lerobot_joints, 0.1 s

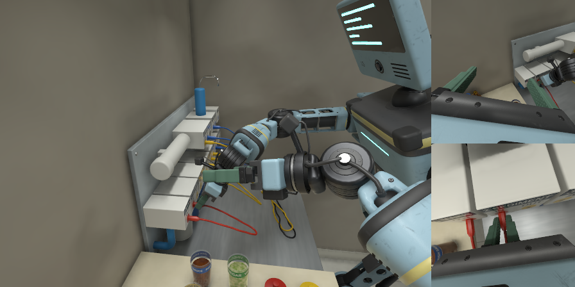R joints 111 4 -97 66 58 -69 71, 670 13 186, 54 0 -84, 0 -100 0, 14. L joints 95 75 -51 131 49 -50 27, 544 278 460, 92 -31 -25, -39 -84 -37, 110. Torso joints 431. Base. Camera 496 688 693, 15 -91 -38, -99 -15 -3
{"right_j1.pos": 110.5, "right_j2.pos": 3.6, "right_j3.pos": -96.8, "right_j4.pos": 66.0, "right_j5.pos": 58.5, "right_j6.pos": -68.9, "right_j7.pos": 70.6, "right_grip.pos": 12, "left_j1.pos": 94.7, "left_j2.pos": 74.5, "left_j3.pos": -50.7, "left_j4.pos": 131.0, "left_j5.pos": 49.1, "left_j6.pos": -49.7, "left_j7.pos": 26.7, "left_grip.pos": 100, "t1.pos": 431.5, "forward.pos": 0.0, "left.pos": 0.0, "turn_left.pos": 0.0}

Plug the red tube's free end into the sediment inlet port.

{"right_j1.pos": 110.6, "right_j2.pos": 3.8, "right_j3.pos": -96.8, "right_j4.pos": 66.9, "right_j5.pos": 58.7, "right_j6.pos": -69.6, "right_j7.pos": 71.1, "right_grip.pos": 0, "left_j1.pos": 100.0, "left_j2.pos": 71.1, "left_j3.pos": -57.1, "left_j4.pos": 132.9, "left_j5.pos": 56.3, "left_j6.pos": -60.2, "left_j7.pos": 38.2, "left_grip.pos": 100, "t1.pos": 431.6, "forward.pos": 0.1, "left.pos": 0.0, "turn_left.pos": 0.0}
